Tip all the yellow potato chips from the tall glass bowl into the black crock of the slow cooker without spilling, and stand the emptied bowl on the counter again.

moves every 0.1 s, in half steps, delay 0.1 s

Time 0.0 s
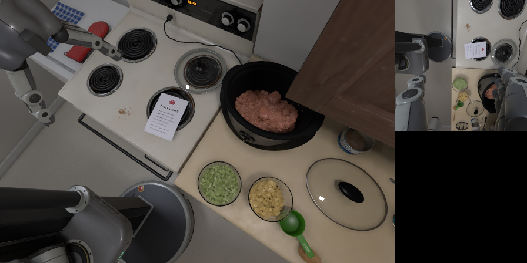C571 R427585304500600500553500585153t500408676i530590678m500590678r470590678e400556218

hold
Rt500498499i500503499m500503499r500503499
Rt500490494i500510495m500510495r500510495
Rt500480487i500519489m500519489r500519489
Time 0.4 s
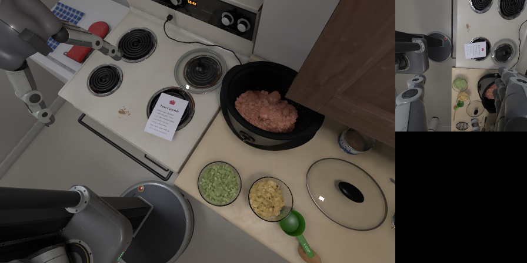C571 R427585304500600500553500585153t500405675i530594677m500594677r470594677e400556218

Rt500476482i500518489m500518489r500518489
Rt500480484i500517488m500517488r500517488
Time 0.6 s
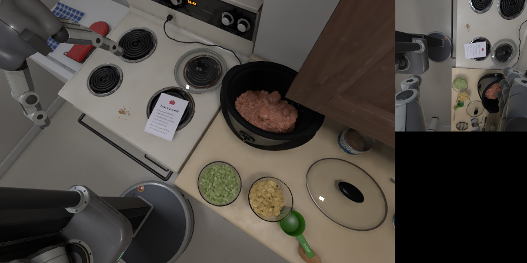C571 R427585304500600500553500585153t500392666i530606669m500606669r470606669e400556218

Ri500512491m500512491r500512491
Rt500494495
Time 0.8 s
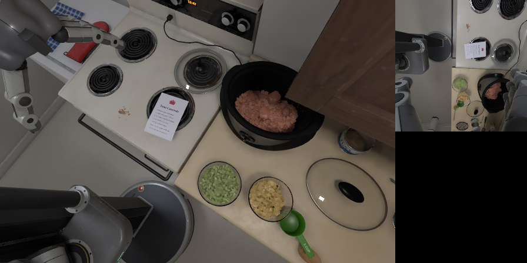C571 R427585304500600500553500585153t500382658i530615663m500615663r470615663e400556218

Rt500498498i500504497m500504497r500504497
Rt500502502i500501499m500501499r500501499
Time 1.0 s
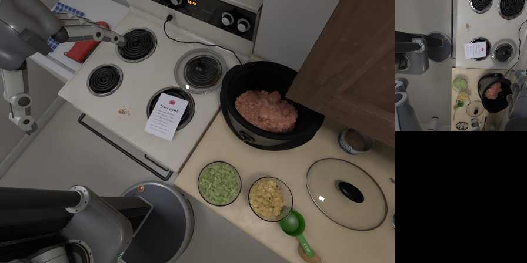C571 R427585304500600500553500585153t500380656i530618661m500618661r470618661e400556218

R506504499500502500500t500511509i500490505m500490505r500490505
R514510497502504501500t500513511i500487508m500487508r500487508
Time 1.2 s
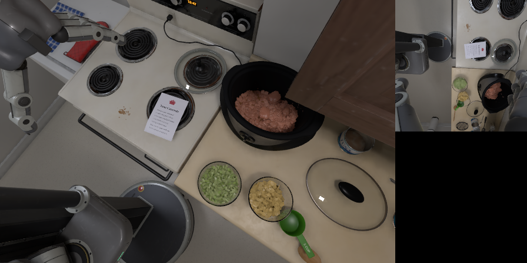C571 R427586304500600500553500585153t500383659i530616662m500616662r470616662e400556218

R532524495502510501500t500513510i500489507m500489507r500489507
R552538491503518502500t500503502i500500499m500500499r500500499
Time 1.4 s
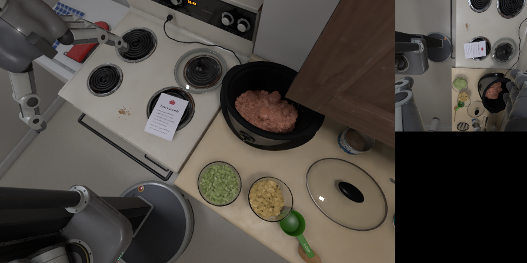C571 R430588303500600501556500583153t500391665i530607667m500607667r470607667e400556217

R565552488506522502500t500507504i500498501m500498501r500498501
R578560485509526501500t500503502i500496503m500496503r500496503
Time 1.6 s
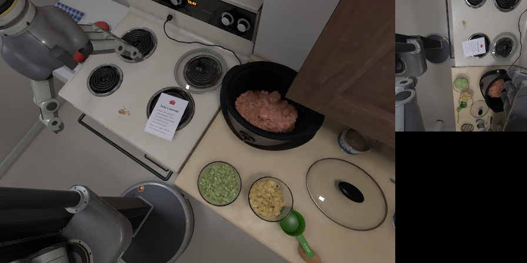C571 R438594302499600503563499578153t500393666i530607666m500607666r470607666e400556215

R582564482511528502500t500502502i500497503m500497503r500497503
R582566482513530502500t500501501i500497503m500497503r500497503
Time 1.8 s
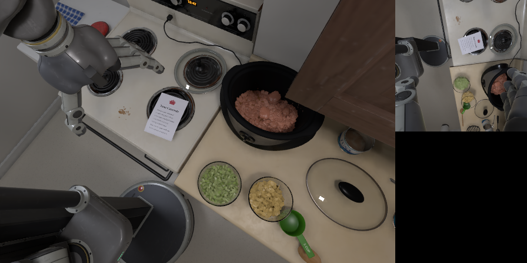C571 R447601300498600506571497570153t500395668i530604669m500604669r470604669e401556212

R580568481514530500500t500502501i500498501m500498501r500498501
R578568477514530500500t500510505i500494503m500494503r500494503
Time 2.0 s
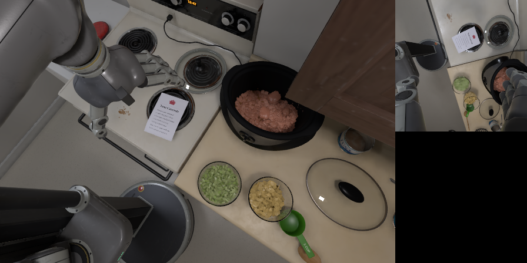C571 R456609299499599511579494561153t500396669i530603670m500603670r470603670e401555210

R576568476516530498500t500501501i500498501m500498501r500498501
R579570476517532499500t500505503i500497502m500497502r500497502
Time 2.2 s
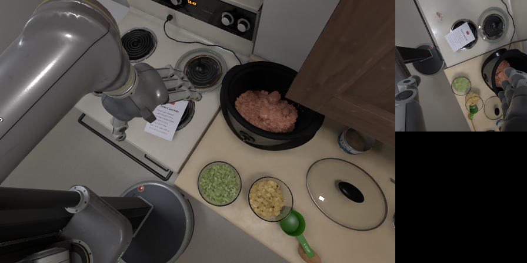C571 R464617296500599517585491551153t500400671i530600672m500600672r470600672e402555209

R575570473518532498500t500508504i500495503m500495503r500495503
R574570472518532498500t500497498i500502499m500502499r500502499
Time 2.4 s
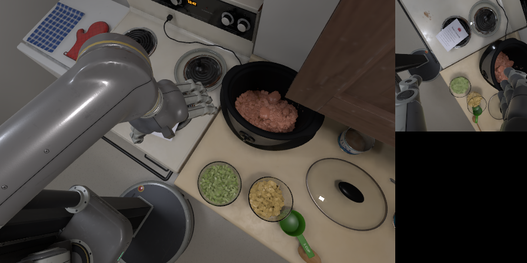C571 R475627293503597524592488537153t500404673i530598673m500598673r470598673e402555207

R572570471520534499500t500494497i500503499m500503499r500503499
R570570470521534497500
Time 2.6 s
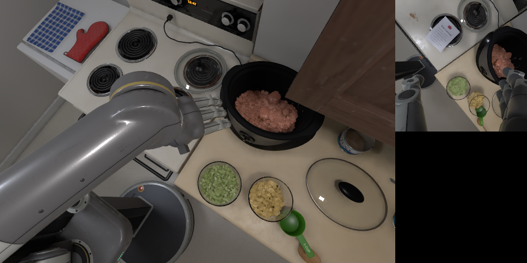C571 R481633291505596529595487527153t500400671i530601672m500601672r470601672e404555206

R569572469521534494500
R566570470521536494500
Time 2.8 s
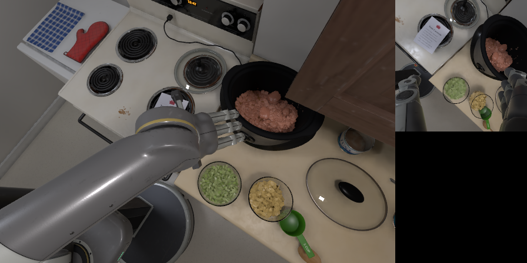C571 R489641288511593535598484513153t500397669i530602672m500602672r470602672e405556205

R565568467519538496500
R562566465519538496500
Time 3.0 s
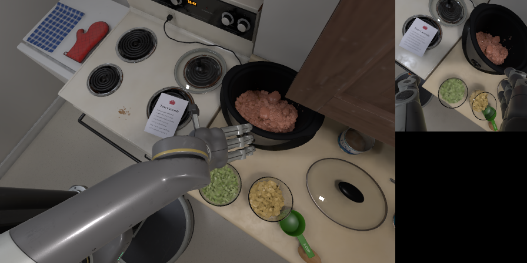C571 R496648284517590540598483497153t500397669i530602672m500602672r470602672e407556204

R559564465519540493500
R555562465520542492500
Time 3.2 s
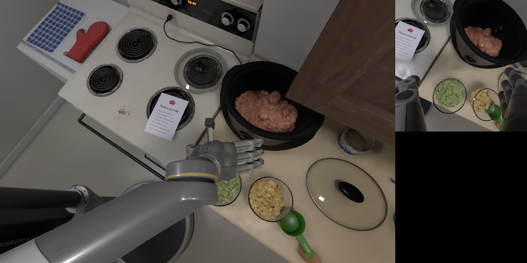C571 R504656281524587543597482481153t500397669i530602672m500602672r470602672e409557203

R552560462520542492500
R547556462517544492500
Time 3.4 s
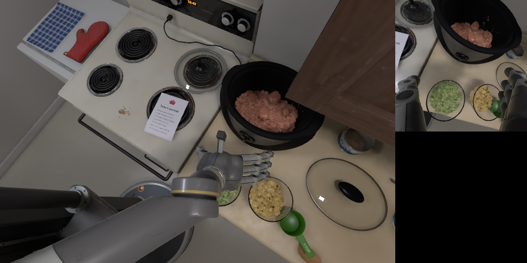C571 R510662277534583545592482464153t500397669i530602672m500602672r470602672e411557202

R541552460517546492500
R533546462517546492500
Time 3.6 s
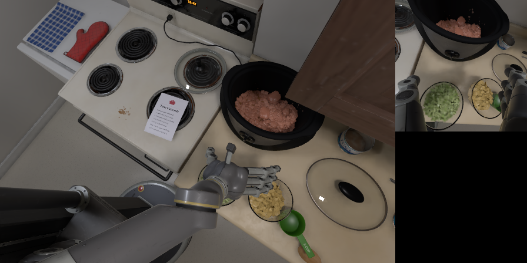C571 R515668272543579543584483448153t500397669i530602672m500602672r470602672e414558202

R525540459517548492500
R519534457516550491500
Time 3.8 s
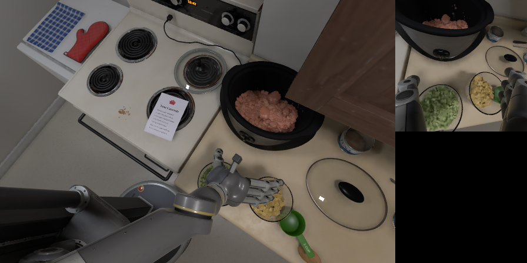C571 R518673268553575540572485432153t500397669i530602672m500602672r470602672e415559201

R513526458516548491500
R508518460516548491500
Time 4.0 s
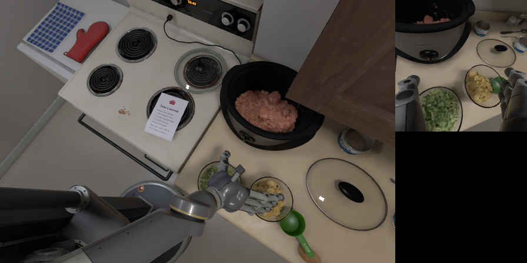C571 R520676261564570532554489416153t500397669i530602672m500602672r470602672e416559202

R504514457516550491500
R499508461514550490500
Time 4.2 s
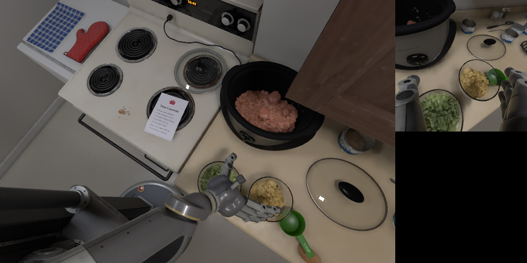C571 R521677258569568525541492409153t500397669i530602672m500602672r470602672e415559204

R497506464512546489500
R498504467510540492500
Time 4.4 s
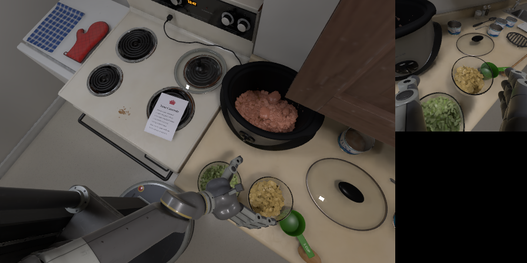C571 R521678253575564516523496403153t500397669i530602672m500602672r470602672e415559205

R497502476508532496500
R496500488504520498500
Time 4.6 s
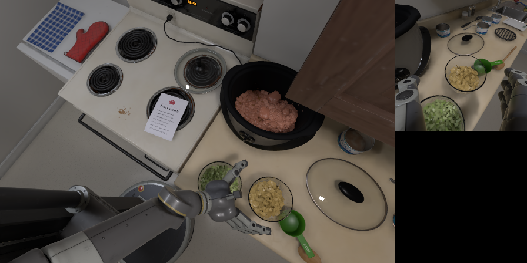C571 R521678250578562508511499401153t500397669i530602672m500602672r470602672e415559207

R499500494501510498500
R501500498501504498500
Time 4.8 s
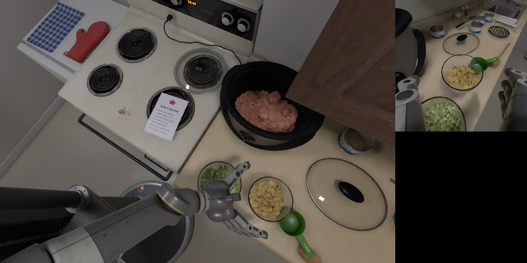C571 R520678249578562505507500400153t500397669i530602672m500602672r470602672e415559208

R500500500
hold
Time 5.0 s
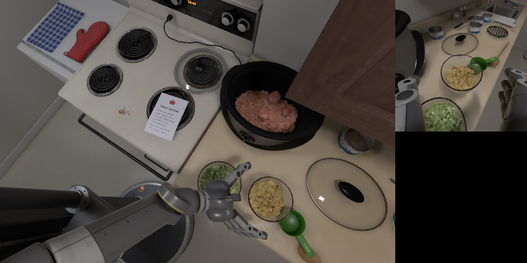C571 R521678249579561505506500400153t500397669i530602672m500602672r470602672e416559208

hold
hold
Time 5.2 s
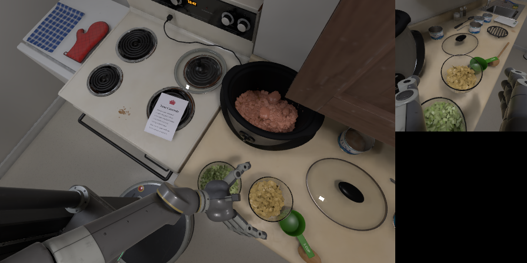C571 R520678249579561505506500400153t500397669i530602672m500602672r470602672e416559208

R507508500
R514520500
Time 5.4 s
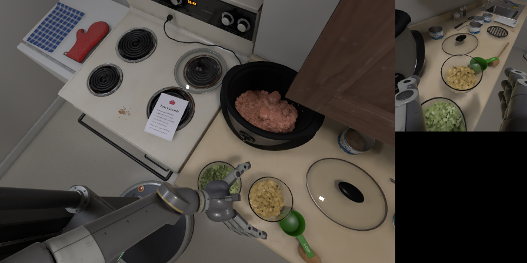C571 R521679249579561505506500400153t500397669i530602672m500602672r470602672e417560208

R524538499
R532550499
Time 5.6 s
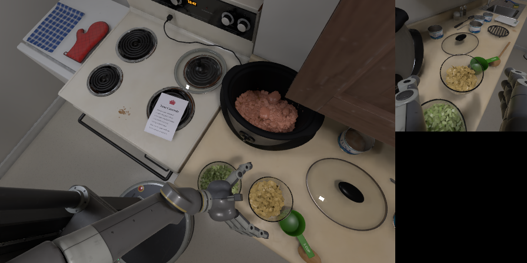C571 R524683249579562505506500400153t500397669i530602672m500602672r470602672e421562208

R536556500
R536556500
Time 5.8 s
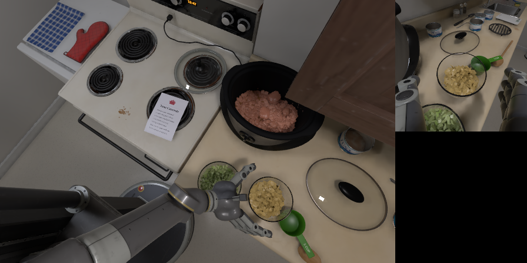C571 R528689249579562505506500400153t500397669i530602672m500602672r470602672e429566209

R534550499
R529542500
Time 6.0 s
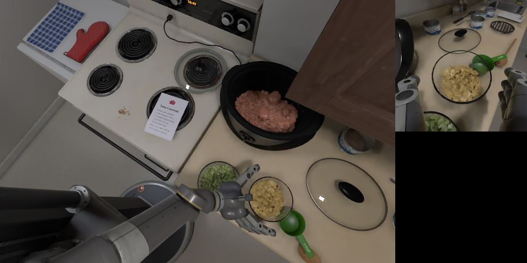C571 R532695249579562505506500400153t500397669i530602672m500602672r470602672e435570210

R523534501
R519526501
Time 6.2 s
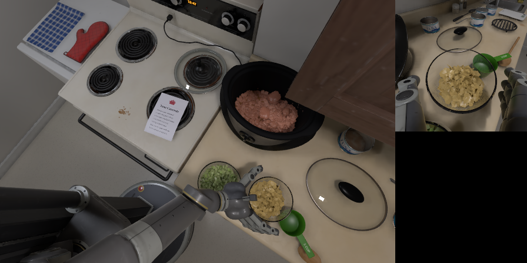C571 R535700249579562505506500400153t500397669i530602672m500602672r470602672e440574210

R512518501
R504510501
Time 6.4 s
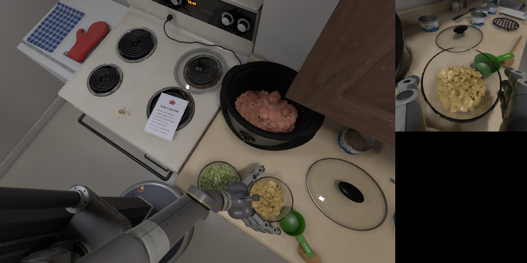C571 R536701249579561505506500400153t500397669i530602672m500602672r470602672e442575210

R502504501
R500500500
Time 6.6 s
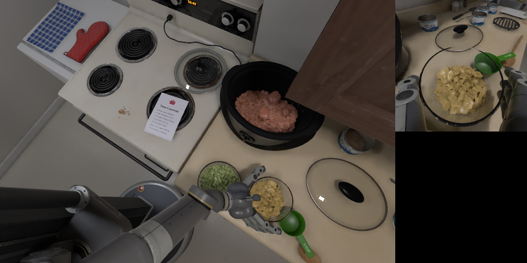C571 R536702249579561505506500400153t500397669i530602672m500602672r470602672e443576210

hold
hold
Rt500504503i500494504m500494504r500494504
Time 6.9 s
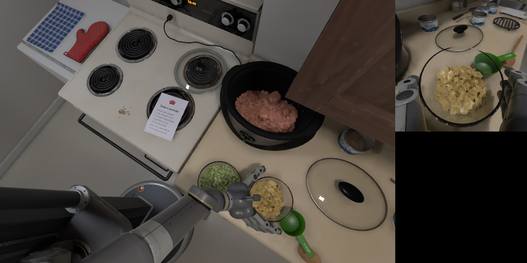C571 R536702249579561505506500400153t500397669i530602672m500602672r470602672e443576210

Rt500505503i500493504m500493504r500493504
Rt500506504i500493504m500493504r500493504
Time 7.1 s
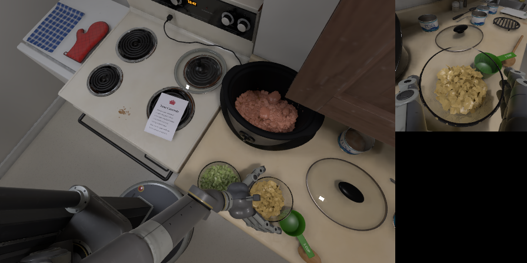C571 R536702249579561505506500400153t500399671i530598674m500598674r470598674e443576210

Rt500502501i500493504m500493504r500493504
Ri500494503m500494503r500494503
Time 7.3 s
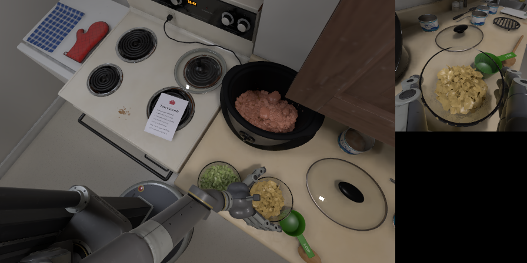C571 R536702250579561505506500400153t500401672i530594676m500594676r470594676e443576210

Ri500494502m500494502r500494502
Ri500494501m500494501r500494501
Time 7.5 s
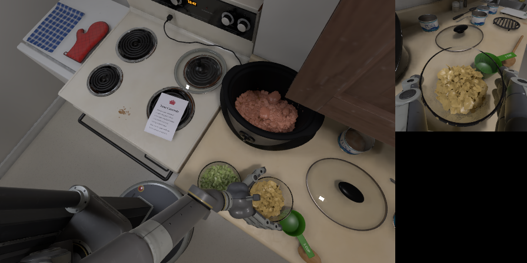C571 R536702249579561505506500400153t500401672i530589678m500589678r470589678e443576210

Ri500501500m500495500r500495500
Rm500496500r500496500
Rm500496500r500496500
Rm500496500r500496500
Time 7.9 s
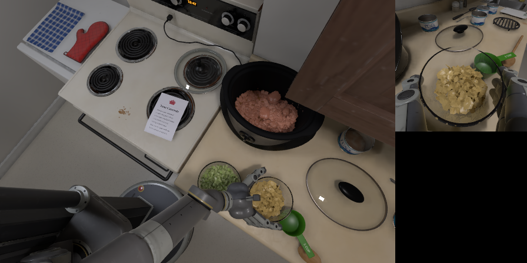C571 R536702249579561505506500400153t500401672i530592678m500582679r470582679e443576210

R500500500m500496500r500496500
Ri500499500m500496499r500496499
Rm500496499r500496499
Rm500501500r500496500
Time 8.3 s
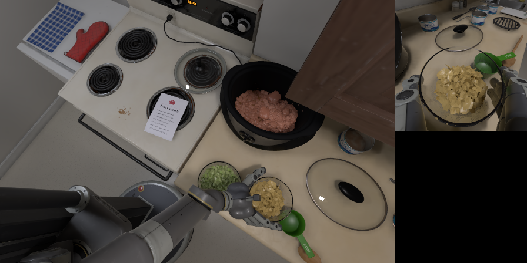C571 R537702249579561505506500400153t500401672i530591678m500579678r470578678e443576210

Rr500495500
Rr500495500
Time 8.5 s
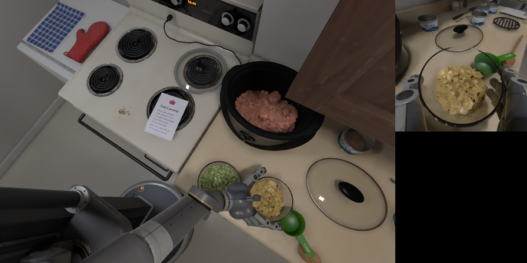C571 R537702249579561505506500400153t500401672i530591678m500581678r470576678e443576210

Rt500512505i500497501m500496500r500498500
Rt500520509i500493503m500491502r500494502
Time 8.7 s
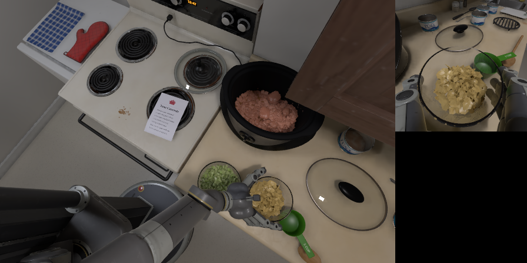C571 R536702249579561505506500400153t500403673i530590678m500580678r470574678e443576210

Rt500527509i500488504m500488502r500490502
R500498500t500523507i500488503m500486502r500485502
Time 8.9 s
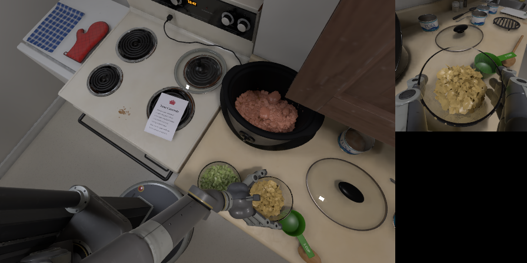C571 R536702250579561505506500400142t500413678i530587679m500578678r470575678e443576210

R501492498i500488503m500484502r500483502
R500484500
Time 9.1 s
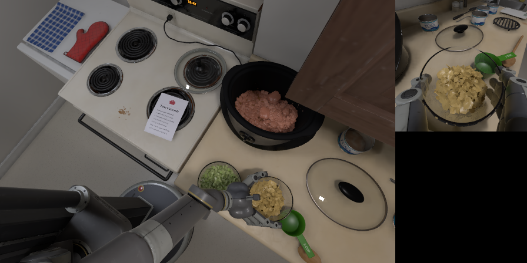C571 R536701249579562505506500400138t500417679i530585679m500578678r470574678e442576210

R499466502i500491503m500483503r500483502
R496450502t500515504
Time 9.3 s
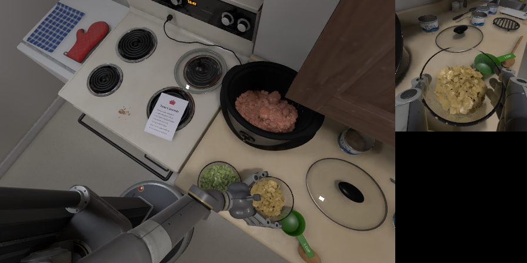C571 R536699250579562505506500400138t500417678i530584679m500578678r470574678e440574210

R496438502
R496440502
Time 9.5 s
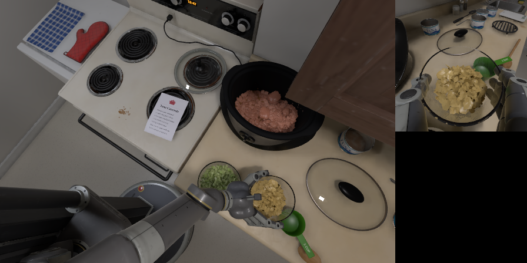C571 R536692250579562505506500400138t500416678i530584680m500577679r470574678e435570210

R497452501
R498470499
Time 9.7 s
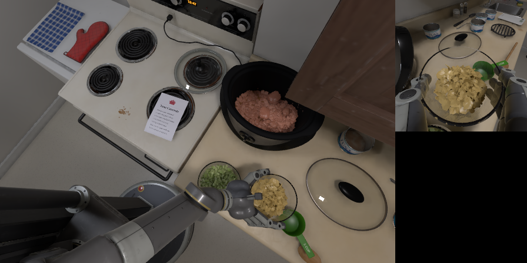C571 R536687250579561505506500400138t500416678i530584680m500577679r470574678e431568210

R500484500t500514504
hold
